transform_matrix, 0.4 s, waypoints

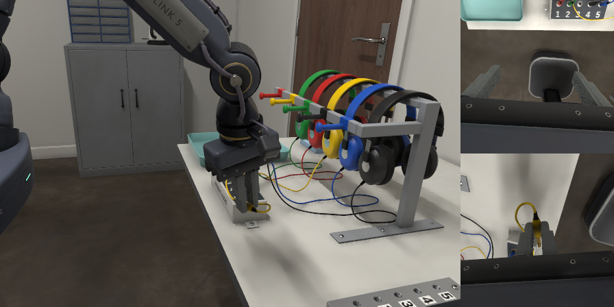R 563 -103 88, 15 13 -98, -94 -30 -18, 11. L 474 197 330, 0 0 -100, 0 -100 0, 110. Camera 421 -627 371, 20 92 -34, 98 -20 3
right matrix: 0.316 -0.936 0.153 0.563 -0.946 -0.299 0.125 -0.103 -0.072 -0.184 -0.980 0.088; gripper: 0.011
left matrix: 1.000 0.000 -0.003 0.474 0.000 -1.000 0.000 0.197 -0.003 0.000 -1.000 0.330; gripper: 0.110

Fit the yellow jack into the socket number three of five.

right matrix: 0.529 -0.741 0.413 0.554 -0.813 -0.582 -0.001 -0.056 0.241 -0.335 -0.911 0.108; gripper: 0.000
left matrix: 1.000 0.000 -0.001 0.474 0.000 -1.000 0.000 0.197 -0.001 0.000 -1.000 0.330
